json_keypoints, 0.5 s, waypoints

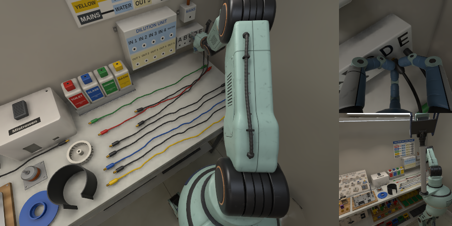R 668 -404 124, 82 -31 -48, -57 -51 -65, 12, tips 0 -10 127, 14 7 132, -15 7 133. Base. Head -32 58. Camera 28 174 695, 45 -28 -85, -53 -85 0
{"arm": {"points": [569.2, -366.4, 181.7, 677.0, -395.6, 134.8, 658.7, -411.8, 114.0], "thumb": [0.0, -9.7, 127.2], "index": [14.4, 6.7, 132.4], "middle": [-15.1, 6.7, 132.9]}, "base": [0.0, 0.0, 0.000], "head": [-0.557, 1.011]}

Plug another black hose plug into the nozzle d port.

{"arm": {"points": [569.0, -366.9, 180.0, 679.6, -393.6, 136.9, 657.7, -413.9, 111.3], "thumb": [0.0, -14.3, 128.6], "index": [17.6, 8.4, 132.3], "middle": [-17.9, 8.3, 132.6]}, "base": [-0.1, 0.0, 0.000]}
